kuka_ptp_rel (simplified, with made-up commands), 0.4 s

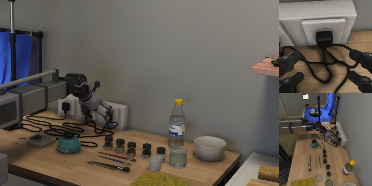R joints -85 120 107 -5 -45 97, 137 875 85, 12 69 -71, 99 -17 0, 71, tips 19 -44 146, 18 43 147, -18 43 147, -18 -43 147. Torso joints 661. Camera 957 -844 700, -34 90 -26, 93 36 4

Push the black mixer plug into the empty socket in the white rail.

PTP_REL {A1 -0.09, A2 -15.4, A3 -15.3, A4 -0.83, A5 4.42, A6 0.65}
GRIP(71.7)
